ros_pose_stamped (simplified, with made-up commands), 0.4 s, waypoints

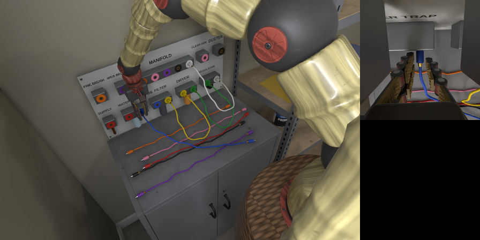R 737 276 148, 16 2 -99, 16 -99 0, 23. Base. Camera -45 309 781, 71 -19 -68, -36 -93 -11
pose: {position: {x: 0.7365, y: 0.2756, z: 0.1484}, orientation: {x: -0.994, y: -0.079, z: -0.078, w: 0.006}}
gripper: {position: 0.0230}
base: {forward: 0.0000, left: 0.0000, turn_left: 0.000}

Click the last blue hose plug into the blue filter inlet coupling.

pose: {position: {x: 0.7336, y: 0.2755, z: 0.1585}, orientation: {x: -0.994, y: -0.079, z: -0.078, w: 0.006}}
gripper: {position: 0.0233}
base: {forward: 0.0001, left: 0.0000, turn_left: 0.000}
